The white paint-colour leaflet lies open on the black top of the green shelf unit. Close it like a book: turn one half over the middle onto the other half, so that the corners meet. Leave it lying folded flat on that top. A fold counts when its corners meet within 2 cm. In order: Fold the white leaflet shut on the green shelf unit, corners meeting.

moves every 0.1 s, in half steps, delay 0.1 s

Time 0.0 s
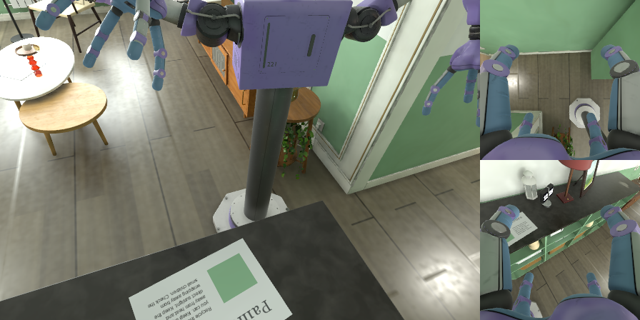C546 R442572385472560425433544560195t500390679i609500679m500609679r391500679 L666614416522589460453474416195t500610679i610500679m500390679r390500679

hold
R497500497503500497500
R496500491508498492500
R498496486512494484500
R506492482513492478500
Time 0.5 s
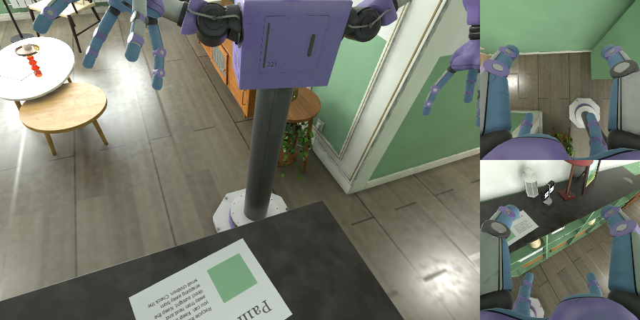C546 R442572384475564427434544561195t500390679i609500679m500609679r391500679 L666614416522589460453474416195t500610679i610500679m500390679r390500679

R517488479512488474500
R531484475509484471500
R544480470506482467500
R555478467502480467500
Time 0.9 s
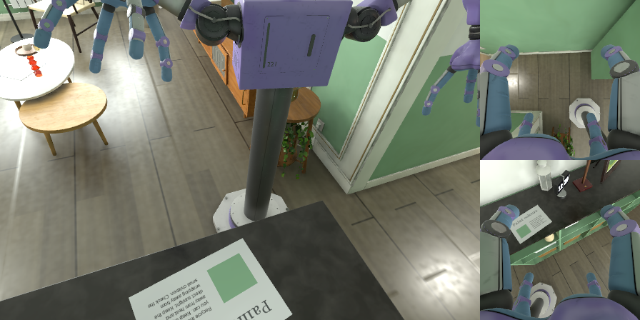C546 R447570379494572431437551559195t500390679i609500679m500609679r391500679 L666614416522589460453474416195t500610679i610500679m500390679r390500679

R566478466498480468500
R570478467495480466500
R572480469493480467500
R574482468491480467500
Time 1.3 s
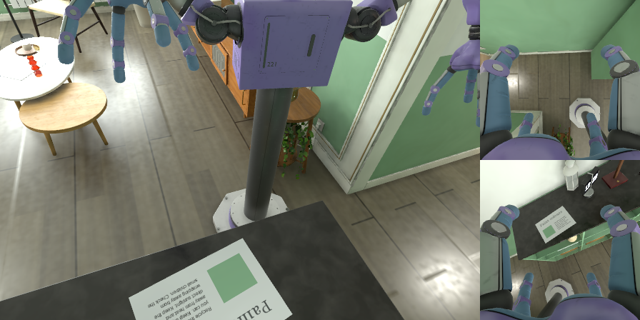C546 R461565372520570432443565551195t500390679i609500679m500609679r391500679 L666614416522589460453474416195t500610679i610500679m500390679r390500679

R576484468489480468500
R576486468489480468500
R575488470489482466500
R571490471487484466500
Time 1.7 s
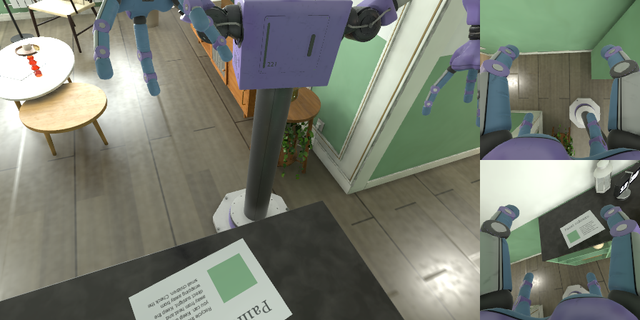C546 R478561365543559432453579539195t500390679i609500679m500609679r391500679 L666614416522589460453474416195t500610679i610500679m500390679r390500679

R567496472486486464500
R563500471486490464500
R559504472486492464500
R555508473486496462500
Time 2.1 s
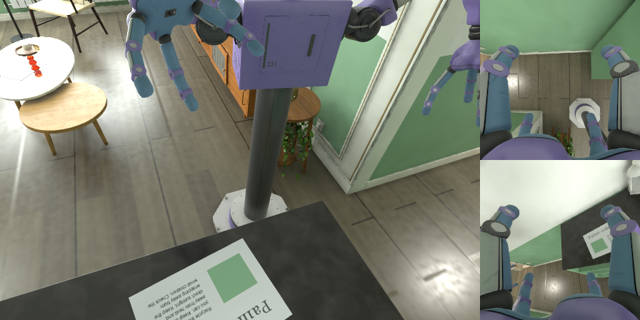C546 R492560359561540432472591529195t500390679i609500679m500609679r391500679 L666614416522589460453474416195t500610679i610500679m500390679r390500679

R545516474488500462500
R535524476490504463500
R525536479493510465500
R520542482494514469500
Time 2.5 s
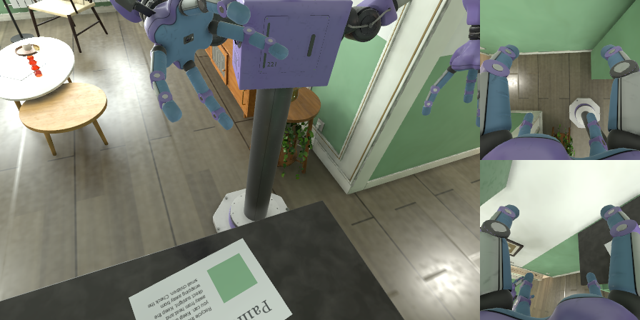C546 R501563354567518428497598522195t500390679i609500679m500609679r391500679 L666614416522589460453474416195t500610679i610500679m500390679r390500679

R513536488495512474500
R507524494498510484500
R499520498500508492500
R498520499503508495500
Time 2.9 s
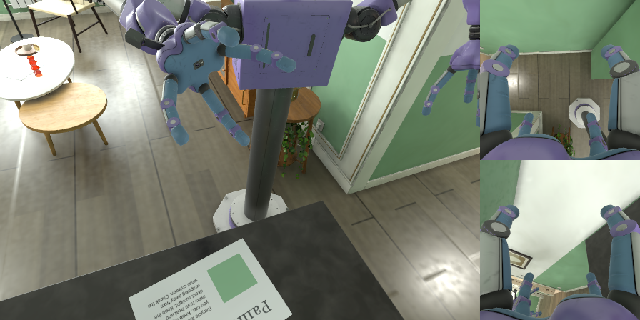C546 R503569351563506423515597519195t500390679i609500679m500609679r391500679 L666614416522589460453474416195t500610679i610500679m500390679r390500679

R496522499503508495500
R496520499500506494500
R498520501500506494500
R498520499502508493500
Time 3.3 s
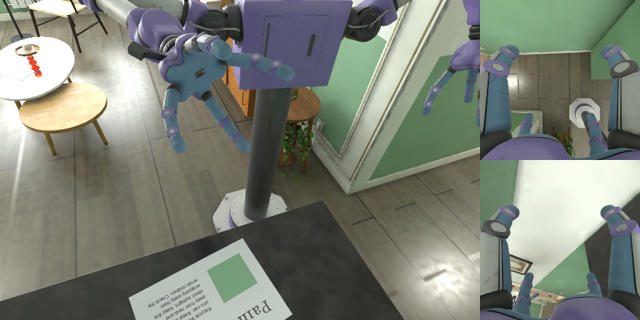C546 R502573351559503420520596519195t500390679i609500679m500609679r391500679 L666614416522589460453474416195t500610679i610500679m500390679r390500679

R496534499504514491500
R490556501508520490500
R486566502512522489500
R485562504513522493500
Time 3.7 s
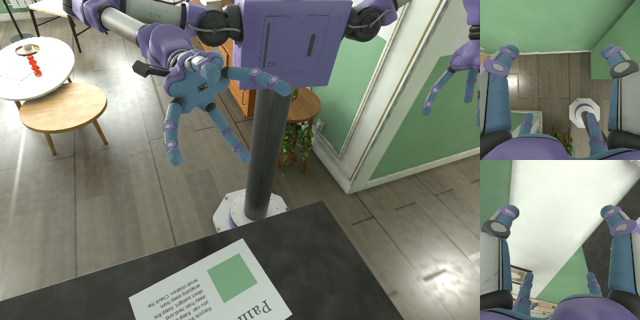C546 R500582350550503413528594520195t500390679i609500679m500609679r391500679 L666614416522589460453474416195t500610679i610500679m500390679r390500679

R483558505514520496500
R480560503516520498500
R475564500520520499500
R473566499523518500500
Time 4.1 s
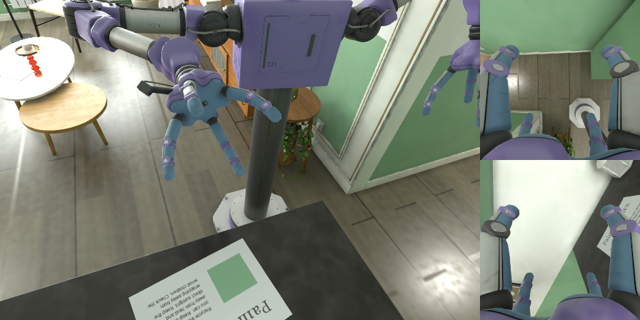C546 R496595351537511408535590525195t500390679i609500679m500609679r391500679 L666614416522589460453474416195t500610679i610500679m500390679r390500679

R468572490528518503500
R462578483532518504500
R458588474536516505500
R458594468540514504500
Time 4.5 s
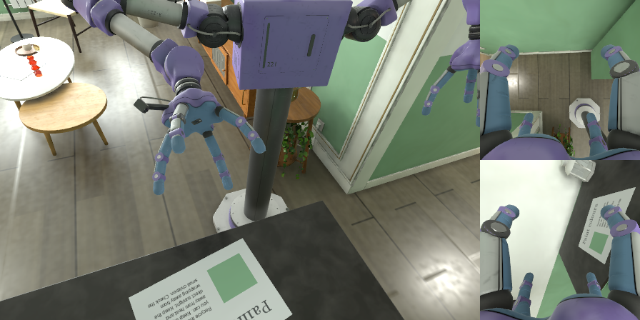C546 R489611348526528408538585537195t500390679i609500679m500609679r391500679 L666614416522589460453474416195t500610679i610500679m500390679r390500679

R462588465538508504500
R470582464538504502500
R474584463537502500500
R478588462539500500500
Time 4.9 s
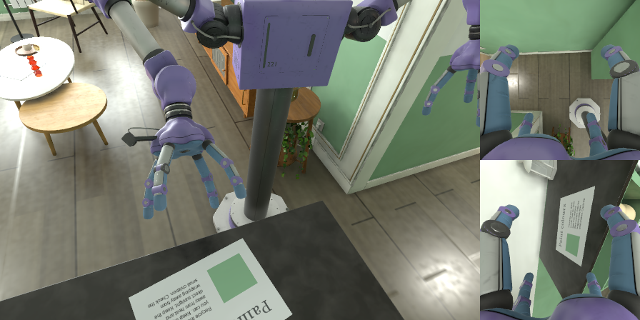C546 R481631341521552418539573556195t500390679i609500679m500609679r391500679 L666614416522589460453474416195t500610679i610500679m500390679r390500679

R485588467539498500500
R489586468537496499500
R495578472532496498500
R498576476532494496500
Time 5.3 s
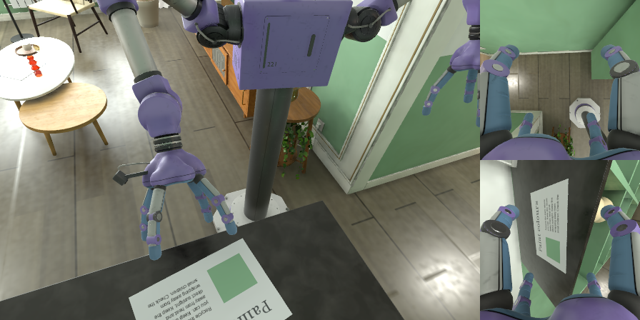C546 R478648335523571433538556573195t500390679i609500679m500609679r391500679 L666614416523589460453474416195t500610679i610500679m500390679r390500679

R500572477530494496500
R504570476528494495500
R506560476523494494500
hold
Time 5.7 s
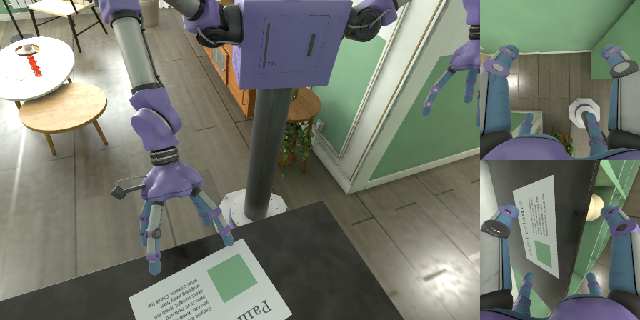C546 R477656334523578442538548579195t500390679i609500679m500609679r391500679 L666614416522589460453474416195t500610679i610500679m500390679r390500679

hold
hold
R508510490
hold
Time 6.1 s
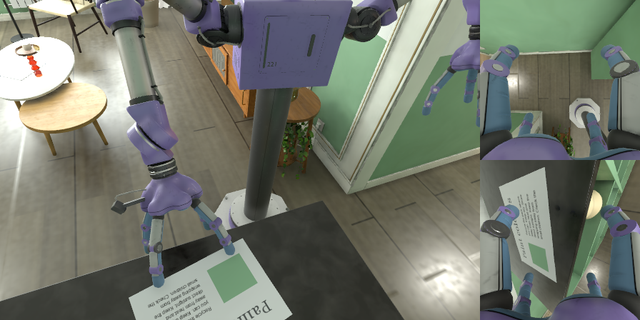C546 R478661332526581447537542583195t500390679i609500679m500609679r391500679 L666614416522589460453474416195t500610679i610500679m500390679r390500679

hold
R502482508500496500500
R502464516500494500500
R502444531499490502500
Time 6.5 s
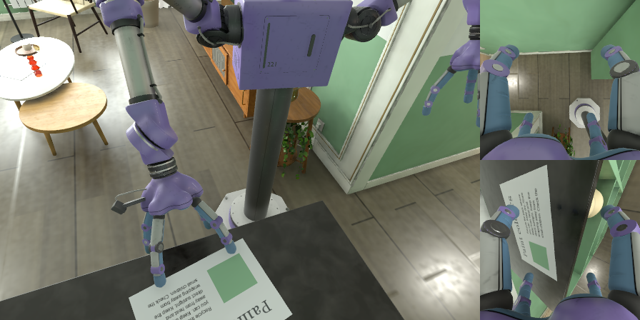C546 R478658333527581448535542584195t500390679i609500679m500609679r391500679 L666614416522589460453474416195t500610679i610500679m500390679r390500679

R502432541499488502500
R501424549499486504500
R497424559500484506500
R493430566496484509500
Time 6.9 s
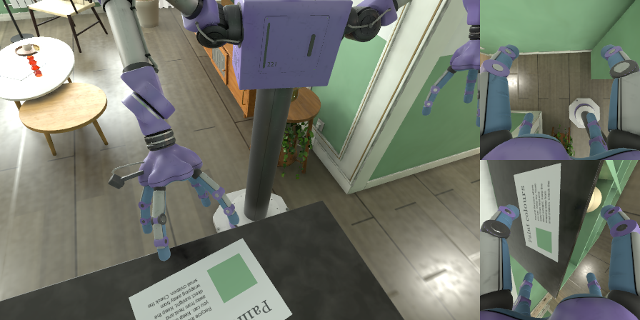C546 R479644342529581449527544586195t500390679i609500679m500609679r391500679 L666614416522589460453474416195t500610679i610500679m500390679r390500679

R489438569494486510500
R492458562492490508500
R495476551491494506500
R500492537492498502500
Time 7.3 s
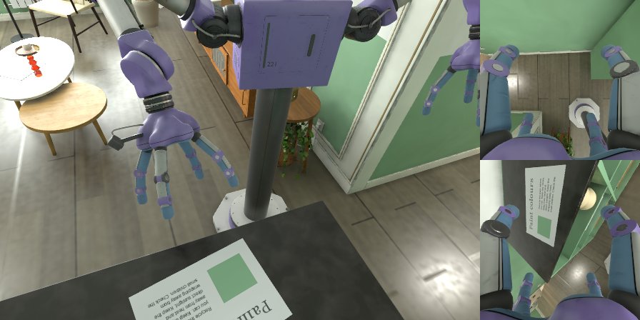C546 R477633355528580447516550585195t500390679i609500679m500609679r391500679 L666614416522589460453473416195t500610679i610500679m500390679r390500679

R504504522493500498500
R507514513493502496500
R508516508493504496500
R509520502494506493500
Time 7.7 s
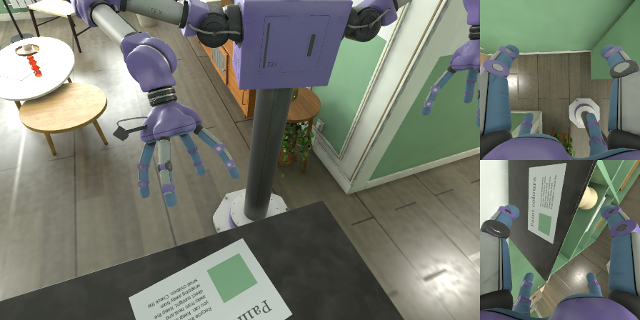C546 R478633359529576443517555582195t500390679i609500679m500609679r391500679 L666614416522589460453474416195t500610679i610500679m500390679r390500679

R509526494496508491500
R508530490497508488500
R505534486499508488500
R499538480501510487500
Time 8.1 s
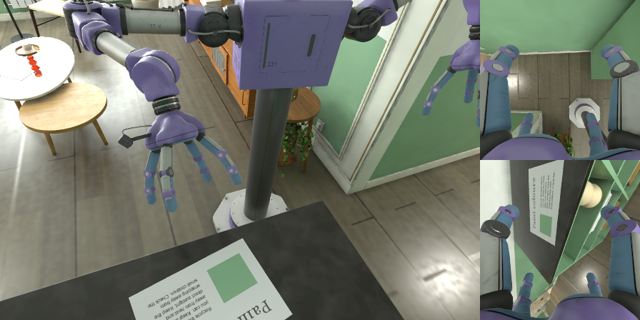C546 R480638358532572439526556579195t500390679i609500679m500609679r391500679 L666614416522589460453474416195t500610679i610500679m500390679r390500679

R495542474501512489500
R493542473504512491500
R492540469504512493500
R491538465507512496500
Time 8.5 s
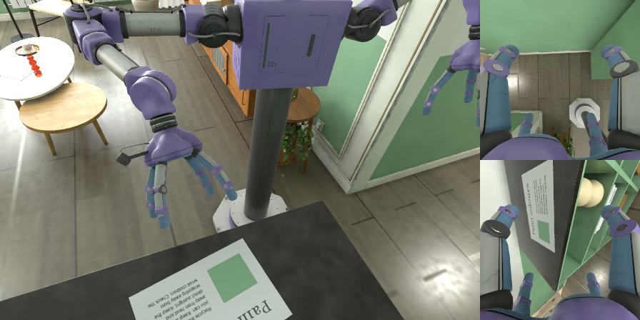C546 R478647353533570436537553577195t500390679i609500679m500609679r391500679 L666614416522589460453474416195t500610679i610500679m500390679r390500679

R493542458507510496500
R491550451510510497500
R493552448510508499500
R494546448511506501500
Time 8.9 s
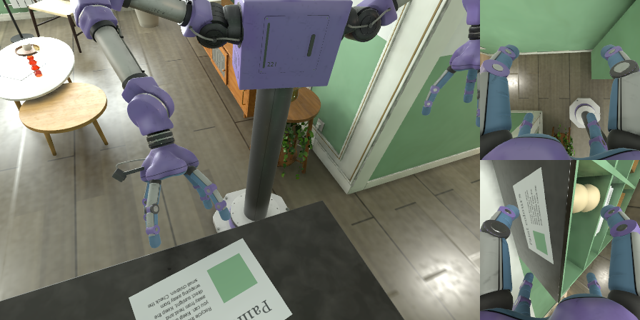C546 R475655346530572438543548576195t500390679i609500679m500609679r391500679 L666614416523589460453474416195t500610679i610500679m500390679r390500679

R495538450511502503500
R500528446510498506500
R508520444511494510500
R514514445511492510500
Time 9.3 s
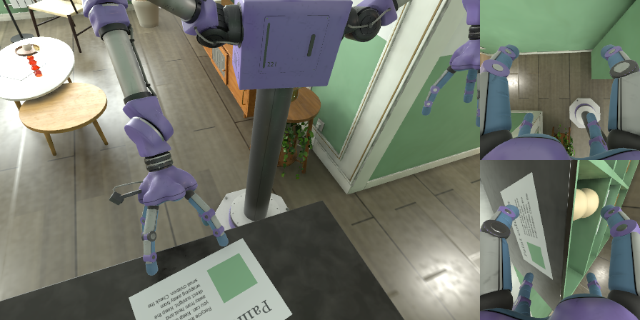C546 R475662337528577443543544579195t500390679i609500679m500609679r391500679 L666614416523589460453474416195t500610679i610500679m500390679r390500679

R518508450509492510500
R520504458506492507500
hold
hold
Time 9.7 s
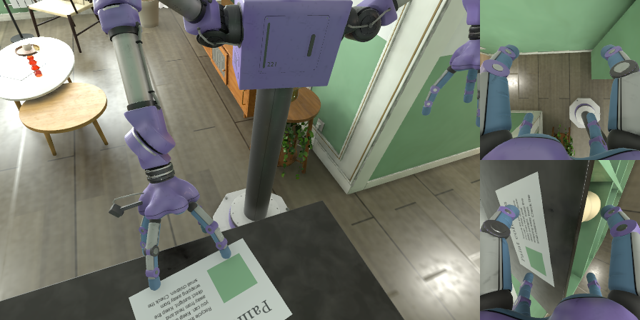C546 R476663331526581447538542582195t500390679i609500679m500609679r391500679 L666614416523589460453474416195t500610679i610500679m500390679r390500679

hold
hold
R495480514
R489460528
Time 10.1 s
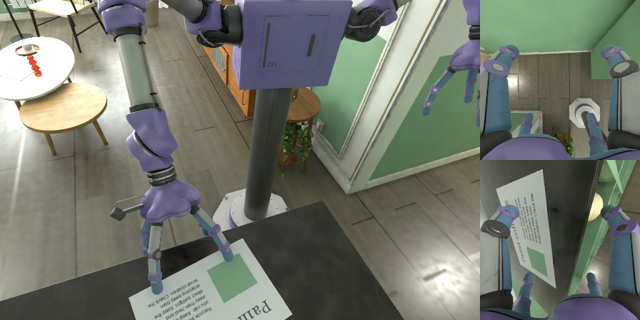C546 R477663330526581447537542583195t500390679i609500679m500609679r391500679 L666614416522589460453474416195t500610679i610500679m500390679r390500679

R482442540
R482436548
R481430553
R479426555
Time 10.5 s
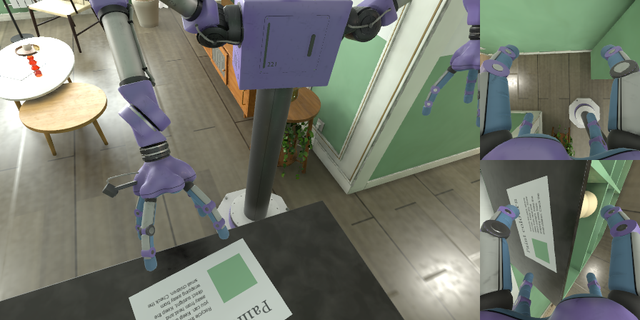C546 R474651339526581447537542583195t500390679i609500679m500609679r391500679 L666614416522589460453473416195t500610679i610500679m500390679r390500679

R479428553
R480432551
R485442545
R487452537
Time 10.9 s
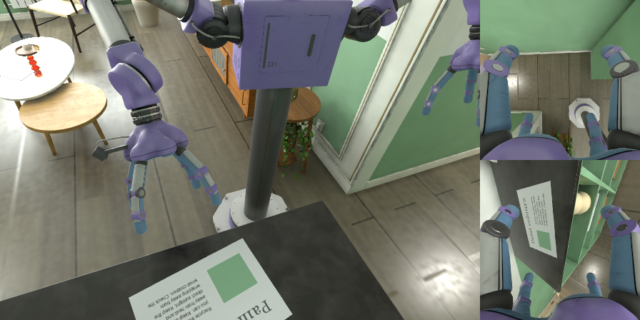C546 R469636350526581447537542583195t500390679i609500679m500609679r391500679 L666614416522589460453473416195t500610679i610500679m500390679r390500679

R493474520
R498492509
hold
hold
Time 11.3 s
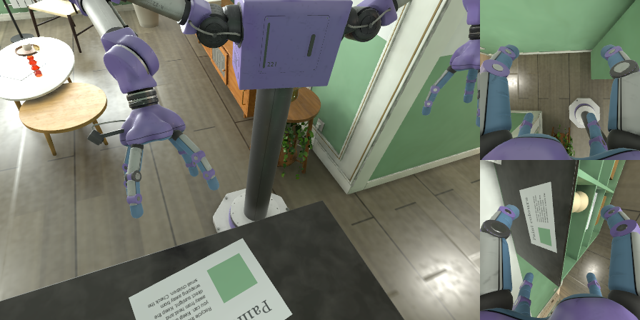C546 R468631353526581447537542583195t500390679i609500679m500609679r391500679 L666614416522589460453474416195t500610679i610500679m500390679r390500679

hold
hold
R501506496
R503512489
R506518484
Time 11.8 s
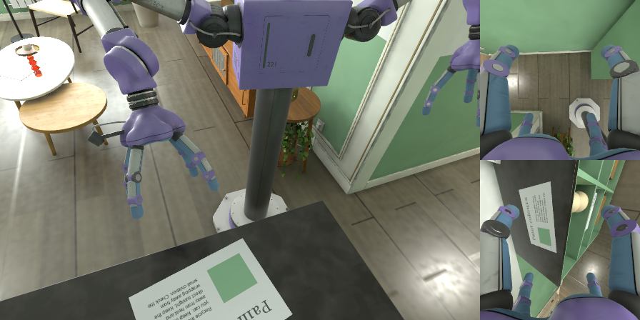C546 R468632353527581448537542583195t500390679i609500679m500609679r391500679 L666614416522589460453474416195t500610679i610500679m500390679r390500679

R508522481
R508520481
R507512486
hold
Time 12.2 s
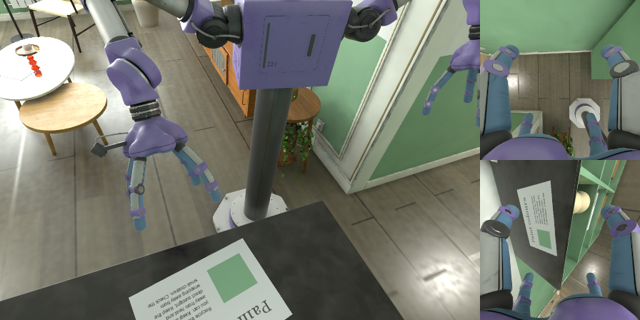C546 R470636349527581448537542583195t500390679i609500679m500609679r391500679 L666614416522589460453474416195t500610679i610500679m500390679r390500679

R500500500
hold
hold
R493472512
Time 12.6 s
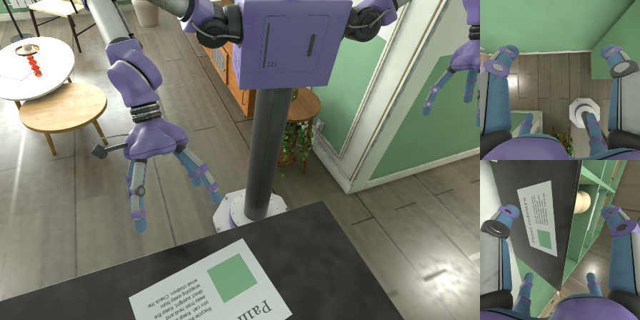C546 R470636349527581448537542583195t500390679i609500679m500609679r391500679 L666614416522589460453474416195t500610679i610500679m500390679r390500679

R484444527
R480426541
R478422543
R481422544
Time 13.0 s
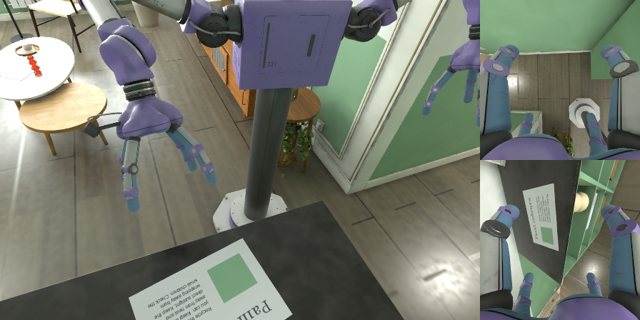C546 R467624355527581447537542583195t500390679i609500679m500609679r391500679 L666614416522589460453474416195t500610679i610500679m500390679r390500679

R484426548
R487434547
R491444544
R497462536
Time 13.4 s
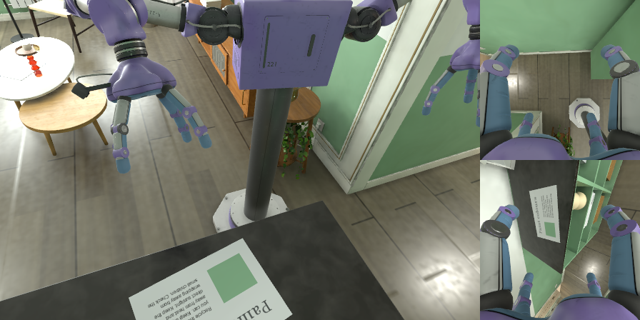C546 R464609364527581447537542583195t500390679i609500679m500609679r391500679 L666614416522589460453474416195t500610679i610500679m500390679r390500679

R502482522
R504512501
R504538482
R505554474
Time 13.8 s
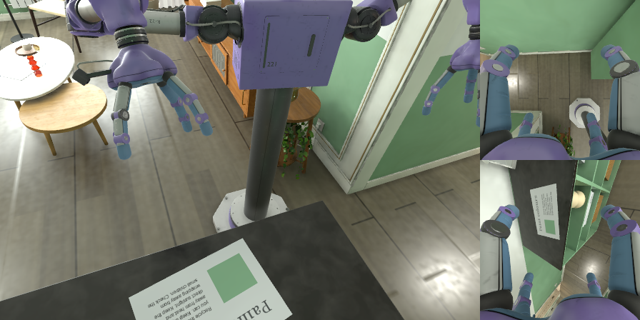C546 R464607367527581447537542583195t500390679i609500679m500609679r391500679 L666614416522589460453474416195t500610679i610500679m500390679r390500679

R504558474
R504560476
R504562476
R504564476
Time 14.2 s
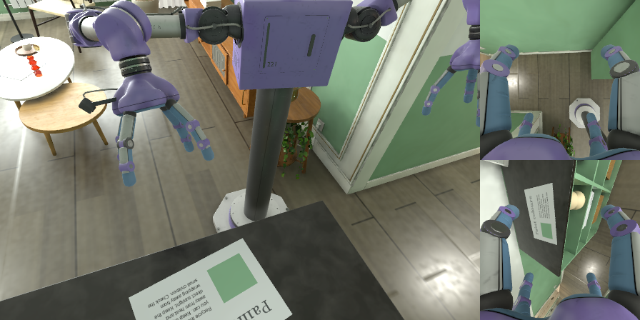C546 R465620361527581448537541583195t500390679i609500679m500609679r391500679 L666614416522589460453474416195t500610679i610500679m500390679r390500679

R503566479
R504568482
R503564487
R501558489
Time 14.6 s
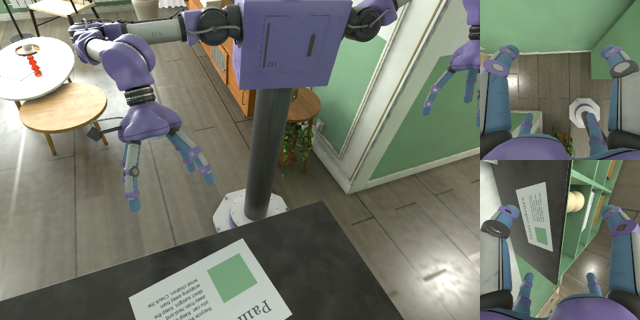C546 R466634357527581448537541583195t500390679i609500679m500609679r391500679 L666614416522589460453474416195t500610679i610500679m500390679r390500679

R499548490
R498528494
R499510498
hold
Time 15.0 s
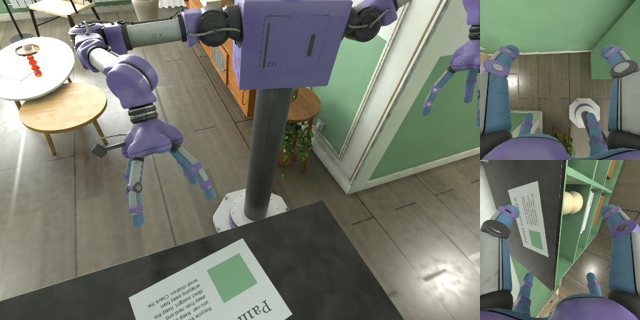C546 R466642355527581448537542583195t500390679i609500679m500609679r391500679 L666614416522589460453474416195t500610679i610500679m500390679r390500679

hold
hold
R497520490
R495542481
R495554474
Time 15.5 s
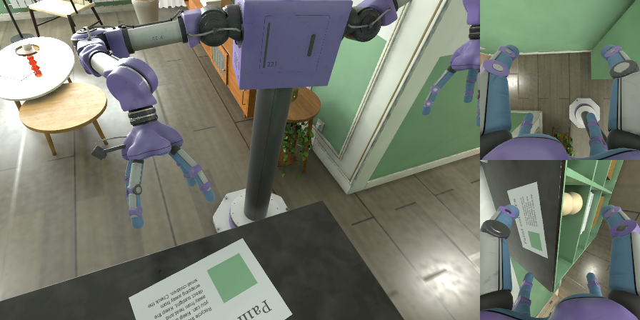C546 R466645354527581448537542583195t500390679i609500679m500609679r391500679 L666614416522589460453474416195t500610679i610500679m500390679r390500679

R499550473
R502544467
R503540458
R509534456
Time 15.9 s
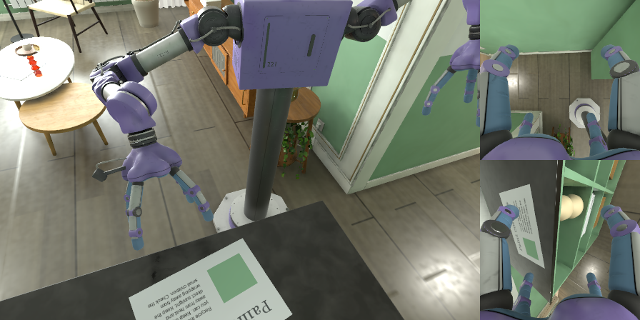C546 R465655348527581448537541583195t500390679i609500679m500609679r391500679 L666614416522589460453474416195t500610679i610500679m500390679r390500679

R521528453
R528524451
R539518451
R544512453
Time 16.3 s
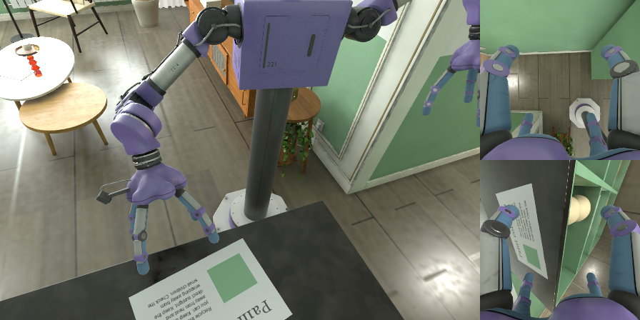C546 R470661338527581448537541583195t500390679i609500679m500609679r391500679 L666614416522589460453474416195t500610679i610500679m500390679r390500679

R539512461
R530514471
R517510485
hold
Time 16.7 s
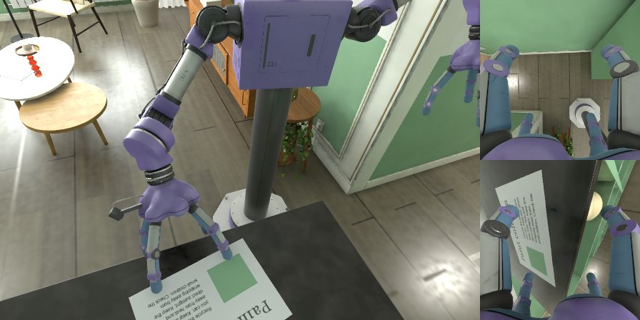C546 R477664330527581448537541583195t500390679i609500679m500609679r391500679 L666614416522589460453474416195t500610679i610500679m500390679r390500679

hold
R500504500
R500526500
R501550502
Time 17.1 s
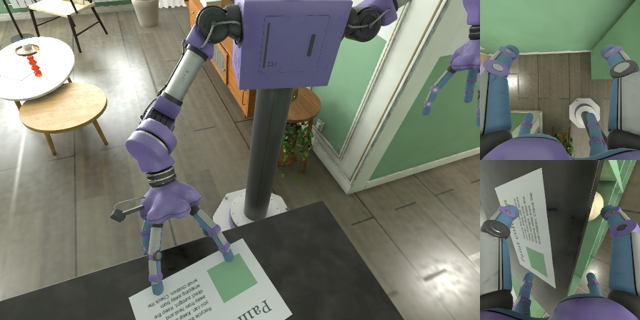C546 R477665330527581448537542583195t500390679i609500679m500609679r391500679 L666614416522589460453474416195t500610679i610500679m500390679r390500679

R501550502
R503536503
R515516519500504500500
R529506538500508500500
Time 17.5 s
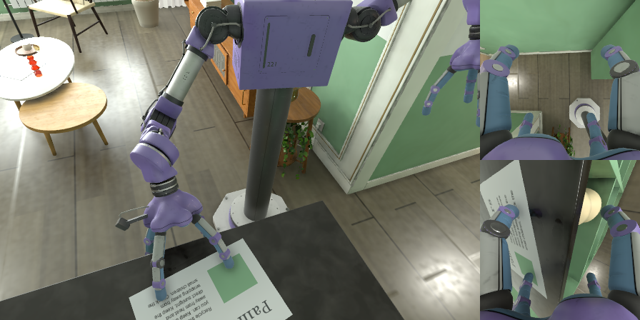C546 R478673331527581447537542583195t500389678i609500679m500609679r390498679 L666614416522589460453474416195t500610679i610500679m500390679r390500679

R543504553500510500500
R552504563502512499500t500502501r500503500
R557504566502514501500r501503500
R554504564502514501500t500503501
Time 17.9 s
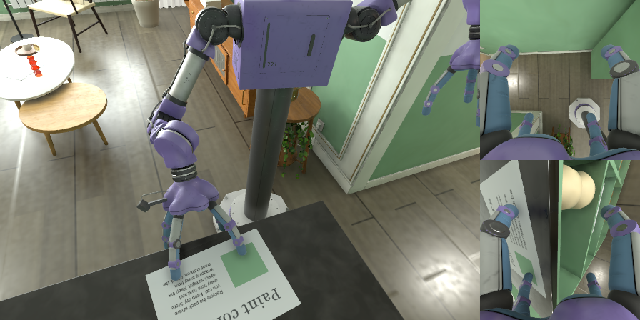C546 R487673342522580444544542579195t500389678i609500679m500609679r390499679 L666614416522589460453474416195t500610679i610500679m500390679r390500679

R548504558504512501500r501503501
R539500546504508501500r501503501
R526482520t500503501
R514464492
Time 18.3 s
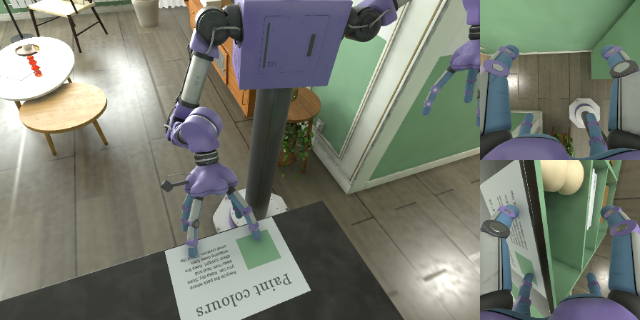C546 R496673353518580443550542575195t500390679i609500679m500609679r390500679 L666614416522589460453474416195t500610679i610500679m500390679r390500679

R512460466502494499500t500500501r501500500
R515468448502486499500t500499500r500499500
R516488444
R515504448t500499499r499499500
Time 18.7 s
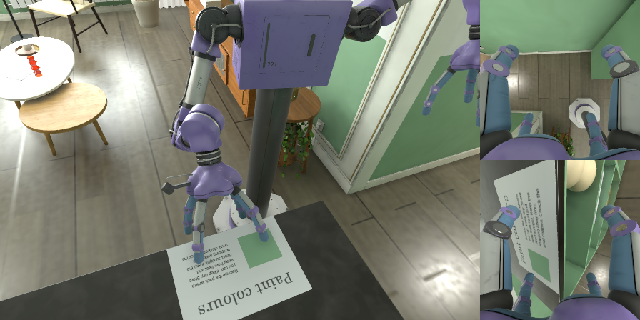C546 R499666345521581445546541579195t500391680i609500679m500609679r391501679 L666614416522589460453474416195t500610679i610500679m500390679r390500679

R511508470498500501500
hold
R500500500
hold
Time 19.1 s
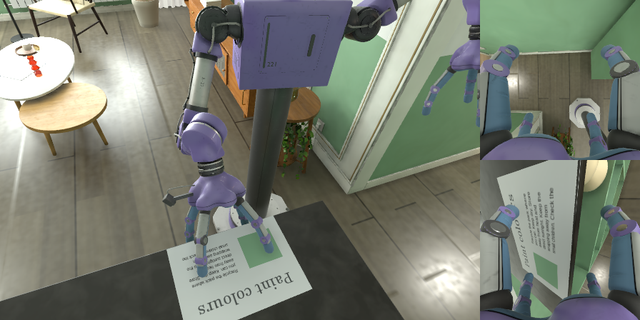C546 R501667340521581445545541579195t500390679i609500679m500609679r390500679 L666614416522589460453474416195t500610679i610500679m500390679r390500679

R500500500
R498510501
R496526501
R497536503
R499532502
